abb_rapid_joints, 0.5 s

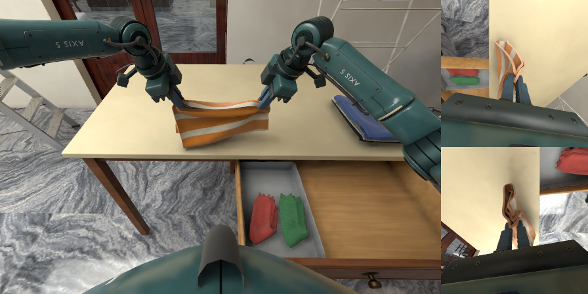R joints 72 28 -55 81 -111 88 -48, 594 -119 323, 28 29 -91, -96 1 -29, 11. L joints 106 32 -110 81 -75 57 -47, 596 117 323, 29 -29 -91, 95 0 30, 7. Torso joints 377. Base. Head 0 46. Camera 110 0 637, 70 0 -72, 0 -100 0
T_ROB_R: MoveAbsJ [71.5,28.1,-54.6,81.4,-110.6,88.5,-48.2], vmax, fine, tool0;
T_ROB_R: g_MoveTo 10.8;
T_ROB_L: MoveAbsJ [106.0,32.0,-109.7,81.1,-74.7,57.2,-47.0], vmax, fine, tool0;
T_ROB_L: g_MoveTo 6.6;
Set_torso [377.2];
Set_base [0.0,0.0,0.0];
Set_head [0.1,45.8];

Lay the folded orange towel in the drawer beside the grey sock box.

T_ROB_R: MoveAbsJ [68.5,34.6,-51.4,100.2,-109.9,92.7,-38.5], vmax, fine, tool0;
T_ROB_R: g_MoveTo 6.3;
T_ROB_L: MoveAbsJ [112.4,39.9,-110.8,100.3,-81.2,56.3,-34.1], vmax, fine, tool0;
T_ROB_L: g_MoveTo 4.4;
Set_head [0.2,45.8];
